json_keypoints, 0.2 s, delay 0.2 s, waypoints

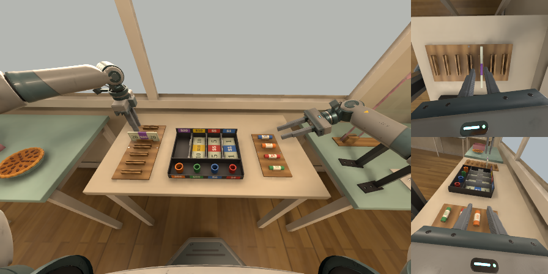R 600 -365 121, 1 87 -50, 100 -1 0, 44. L 641 343 121, 0 -1 -100, 99 12 0, 26. Base. Head 0 47. Camera 135 -1 585, 68 0 -73, 0 -100 0
{"right": {"points": [599.0, -469.5, 180.7, 568.2, -365.0, 121.0, 632.3, -365.8, 121.1]}, "left": {"points": [640.7, 344.2, 241.2, 663.5, 346.0, 121.2, 617.6, 340.7, 121.3]}, "base": [0.0, 0.0, 0.000], "head": [0.002, 0.814]}

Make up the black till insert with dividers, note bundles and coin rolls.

{"right": {"points": [599.0, -469.6, 180.4, 568.2, -365.3, 120.3, 632.3, -366.0, 120.4]}, "left": {"points": [648.8, 372.3, 229.4, 671.5, 372.3, 109.4, 625.4, 373.0, 109.5]}, "base": [0.2, 0.4, 0.001]}
